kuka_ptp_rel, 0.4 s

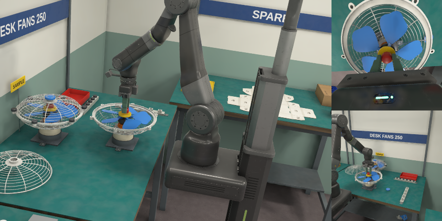R joints 17 28 106 0 46 -18, 406 -175 168, 0 0 -100, 1 -100 0, 30. Torso joints 491. Base. Camera 61 1419 865, 10 -92 -39, -98 -15 12

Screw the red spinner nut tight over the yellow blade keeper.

PTP_REL {A1 -0.05, A2 -0.03, A3 0.11, A4 -0.09, A5 -0.19, A6 46.36}
GRIP(0.0)
